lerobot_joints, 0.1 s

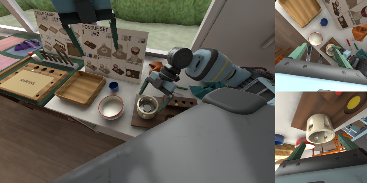R joints 75 61 -46 130 103 -80 133, 359 -177 105, -16 57 -81, -96 -29 -1, 110. L joints 141 1 -82 69 -72 105 -112, 494 -45 320, 0 0 -100, -8 -100 0, 93. Torso joints 371. Base. Head -26 54. Camera 192 -32 473, 52 -25 -81, -43 -90 0
{"right_j1.pos": 74.8, "right_j2.pos": 61.3, "right_j3.pos": -45.6, "right_j4.pos": 129.5, "right_j5.pos": 102.8, "right_j6.pos": -79.9, "right_j7.pos": 132.6, "right_grip.pos": 100, "left_j1.pos": 141.3, "left_j2.pos": 0.7, "left_j3.pos": -81.6, "left_j4.pos": 69.2, "left_j5.pos": -72.1, "left_j6.pos": 105.5, "left_j7.pos": -112.1, "left_grip.pos": 85, "t1.pos": 371.4, "forward.pos": 0.0, "left.pos": 0.0, "turn_left.pos": 0.0, "pan.pos": -25.7, "tilt.pos": 54.4}

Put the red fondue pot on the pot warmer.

{"right_j1.pos": 79.1, "right_j2.pos": 62.0, "right_j3.pos": -43.7, "right_j4.pos": 128.4, "right_j5.pos": 106.3, "right_j6.pos": -85.7, "right_j7.pos": 128.5, "right_grip.pos": 100, "left_j1.pos": 140.2, "left_j2.pos": 4.1, "left_j3.pos": -84.4, "left_j4.pos": 75.2, "left_j5.pos": -71.5, "left_j6.pos": 102.0, "left_j7.pos": -115.4, "left_grip.pos": 82, "t1.pos": 370.4, "forward.pos": -0.1, "left.pos": 0.1, "turn_left.pos": 0.0, "pan.pos": -25.6, "tilt.pos": 54.3}
